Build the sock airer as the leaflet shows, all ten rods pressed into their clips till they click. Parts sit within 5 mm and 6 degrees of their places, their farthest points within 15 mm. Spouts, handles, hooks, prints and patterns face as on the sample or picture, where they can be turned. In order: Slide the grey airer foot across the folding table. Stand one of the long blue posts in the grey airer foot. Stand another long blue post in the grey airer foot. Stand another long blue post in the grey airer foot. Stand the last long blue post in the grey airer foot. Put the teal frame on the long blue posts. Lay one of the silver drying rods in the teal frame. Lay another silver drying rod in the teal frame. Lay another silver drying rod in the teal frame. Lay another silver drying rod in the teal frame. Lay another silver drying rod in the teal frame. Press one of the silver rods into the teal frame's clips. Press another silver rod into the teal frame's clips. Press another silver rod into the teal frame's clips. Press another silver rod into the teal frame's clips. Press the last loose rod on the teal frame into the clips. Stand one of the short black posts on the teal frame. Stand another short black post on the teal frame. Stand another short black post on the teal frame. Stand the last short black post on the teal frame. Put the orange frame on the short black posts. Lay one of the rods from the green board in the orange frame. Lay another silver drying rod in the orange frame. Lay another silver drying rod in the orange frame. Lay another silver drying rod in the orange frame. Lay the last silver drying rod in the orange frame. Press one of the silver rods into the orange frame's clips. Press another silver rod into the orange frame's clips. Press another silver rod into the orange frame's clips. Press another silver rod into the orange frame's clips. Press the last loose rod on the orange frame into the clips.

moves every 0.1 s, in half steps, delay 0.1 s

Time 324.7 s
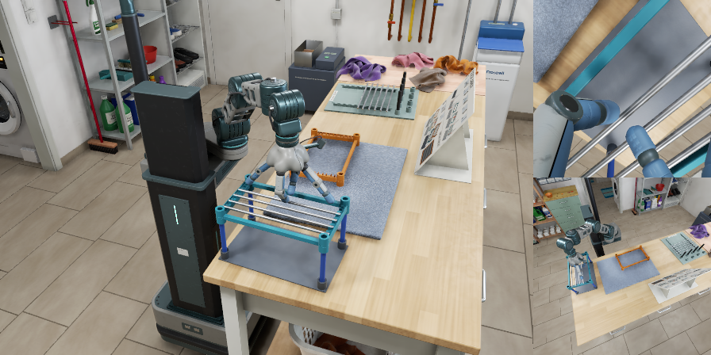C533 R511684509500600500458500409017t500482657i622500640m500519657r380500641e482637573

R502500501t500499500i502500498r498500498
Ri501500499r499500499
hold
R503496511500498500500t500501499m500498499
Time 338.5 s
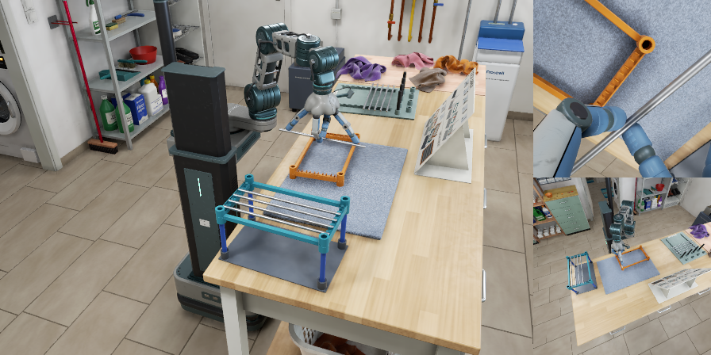C533 R540685589500600500455500411002t500492656i617500643m500513656r383500643e502621650

B493500500
B482500501
B469500503
B458500504
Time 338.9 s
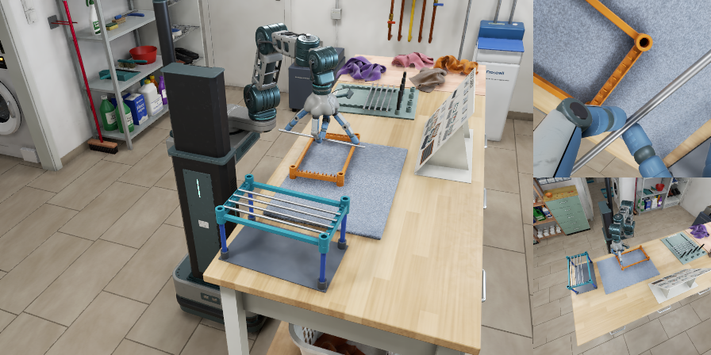C533 R538685585500600500455500411002t500492656i617500643m500513656r383500643e499621644

B449500505
B443500506
B438500506
Rt500511494m500476484 B437499506
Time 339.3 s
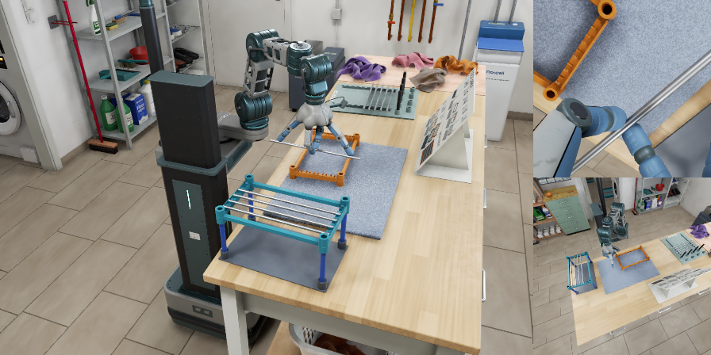C533 R531685564500600500456500410002t500492656i617500643m500513656r383500643e490621622

B438499506
B443500504
B450500502
B459500503
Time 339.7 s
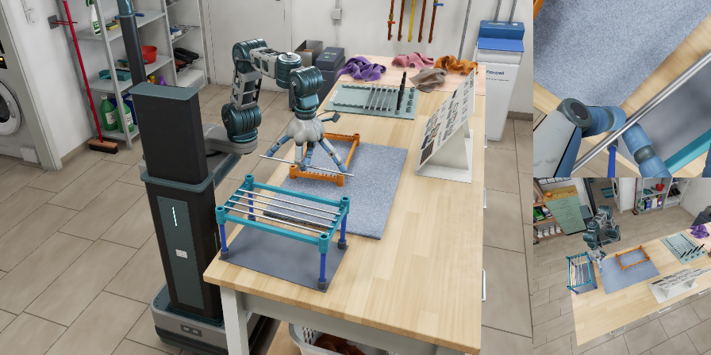C533 R522685541501600500458501409002t500492656i617500643m500513656r383500644e482621599

B470500503
B483500501
hold
hold
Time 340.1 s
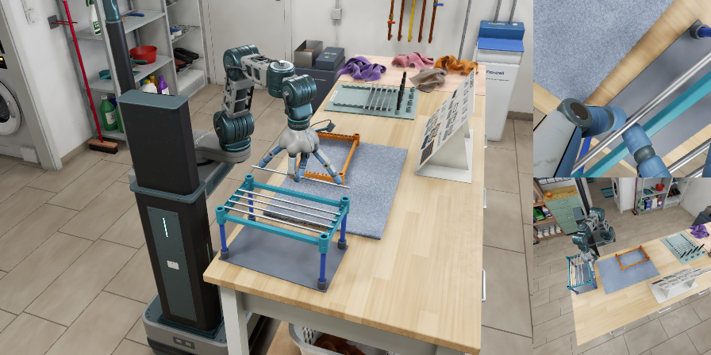C533 R519685531501600500458501409002t500492656i617500643m500513656r383500644e479621591

hold
hold
R493492480
R487484458
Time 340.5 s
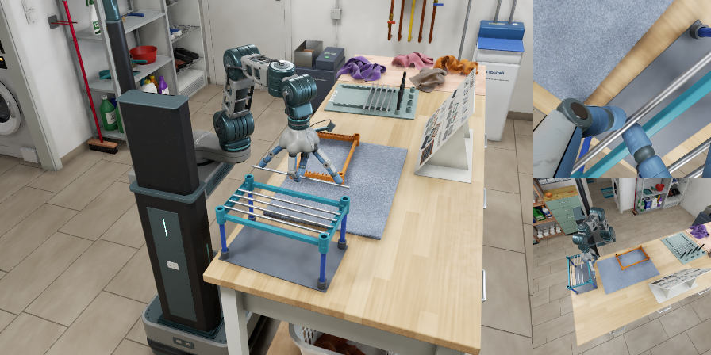C533 R519685531500600500458500409002t500492656i617500643m500513656r383500644e479621591

R478484434
R475492423
R479508440
R487520463
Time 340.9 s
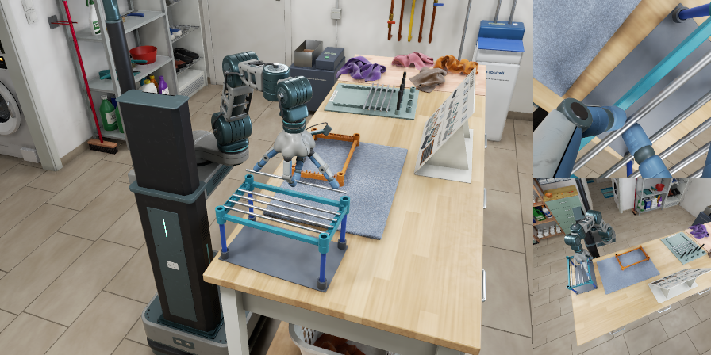C533 R514682518500600500458500409002t500492656i617500643m500513656r383500644e478625579

R495514485
hold
hold
hold
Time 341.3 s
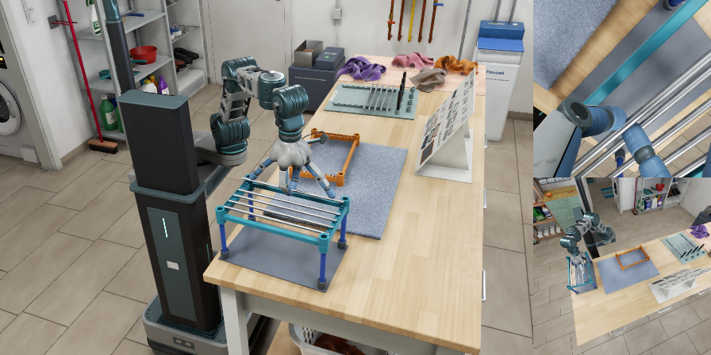C533 R513685515500600500458501409002t500492656i617500643m500513656r383500644e478625578

R504510505
R508518507e517506514
R506518506e515506513
R502512504e508502507
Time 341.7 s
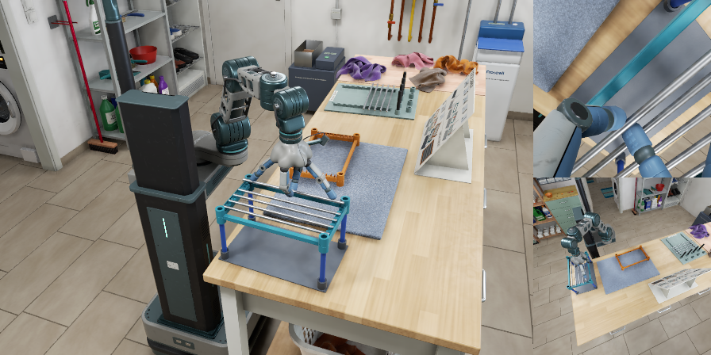C533 R514687516501600500458501409002t500492656i617500643m500513656r383500644e480626579

R497508501e501500503
R498502499t500510495e502500501
Re502500501
hold
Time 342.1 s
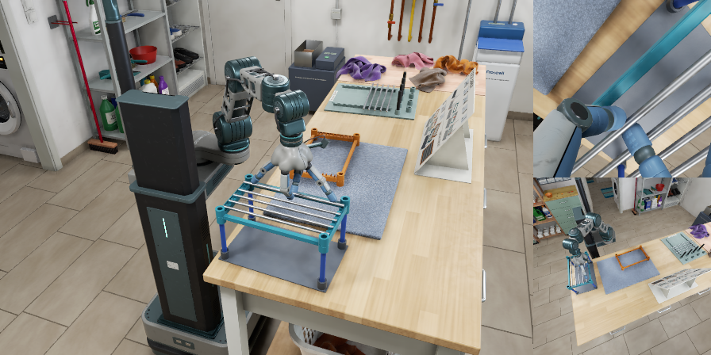C533 R514688516501600500458500409002t500492657i617500643m500513656r383500644e480626580

hold
R500504500t500505497i497500503m500487493r503500503
R500506500t500500499i501500500m500501500r499500500
R498506499t500498500i499500500m500502500
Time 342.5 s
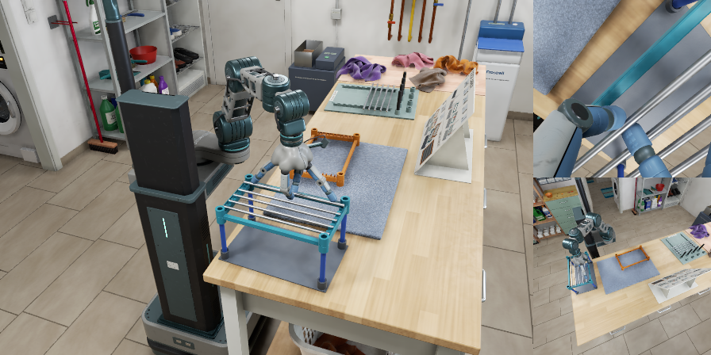C533 R514689516501600500458500409003t500492657i618500644m500514656r383500644e481626580

R497502501t500496500i500500499m500504500r503500502
R499492502t500490500i501500499m500505499
R500482500i505500496m500505500r496500496
R500474500t500494501i505500496m500501501r493500494
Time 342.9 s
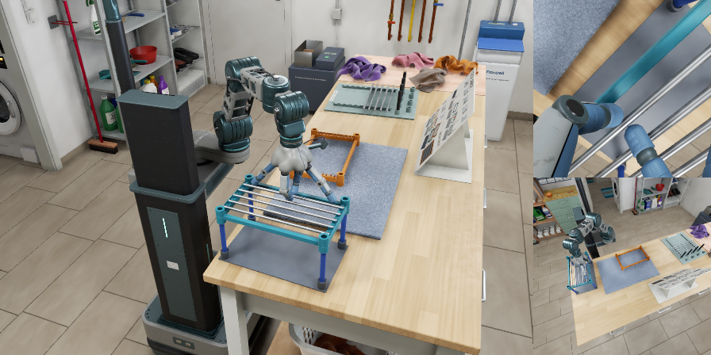C533 R514688516500600500458500409015t500484657i618500643m500519656r385500645e480626580

R500472500i504500497r493500494
R500480500i503500498m500499501r496500496
R499492502r497500498
Ri501500499
